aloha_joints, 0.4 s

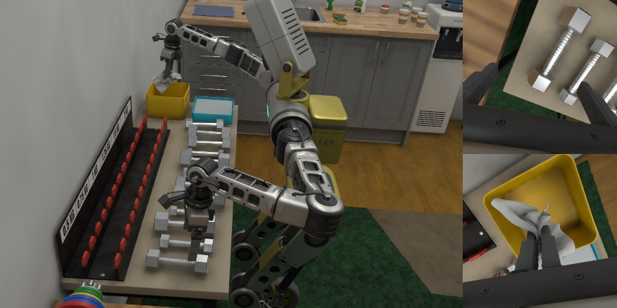R joints 92 59 -71 45 76 -97 -1, 511 -571 184, 14 -4 -99, -26 -97 0, 6. L joints 88 101 -82 126 89 -88 37, 312 421 128, 14 3 -99, 20 -98 0, 110. Torso joints 375. Base. Camera 223 1333 942, 0 -86 -52, -100 -3 5
[1.530, 1.755, -1.435, 2.191, 1.548, -1.532, 0.643, 1.00, 1.601, 1.029, -1.235, 0.779, 1.320, -1.692, -0.015, 0.06, 0.375, 0.000, 0.000, 0.000]

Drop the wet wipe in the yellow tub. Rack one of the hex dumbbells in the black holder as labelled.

[1.530, 1.756, -1.435, 2.191, 1.548, -1.532, 0.643, 1.00, 1.413, 1.065, -1.214, 0.838, 1.363, -1.541, 0.014, 0.06, 0.375, 0.000, 0.000, 0.000]
